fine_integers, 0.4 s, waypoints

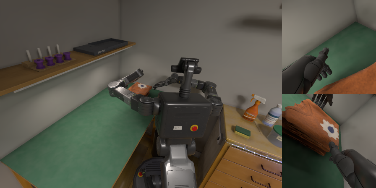R 567 4 70, 11 1 -99, 66 75 8, 0, tips 55 104 75, 21 104 125, 4 106 125, -13 107 122, -32 103 103. L 618 304 74, 10 -6 -99, -49 -87 0, 0, tips 54 -105 74, 21 -78 126, 4 -78 125, -13 -78 121, -35 -90 109. Base. Camera -639 358 776, 84 -12 -52, -9 -99 8
56700,429,6983,10717,28438,747,0,5511,10365,7459,2097,10431,12470,402,10629,12545,-1283,10662,12179,-3239,10338,10290,61826,30357,7433,30031,-7911,1799,0,5399,-10451,7425,2132,-7831,12583,412,-7768,12512,-1267,-7847,12128,-3491,-8990,10908,0,0,0

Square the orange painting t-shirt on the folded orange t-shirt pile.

56779,709,6937,10713,28437,740,0,5511,10367,7456,2061,10610,12409,396,10649,12542,-1296,10710,12190,-3242,10331,10266,61805,30362,7431,30026,-7909,1793,0,5389,-10460,7420,2135,-7811,12581,409,-7753,12509,-1272,-7881,12147,-3584,-9318,10727,-42,14,2
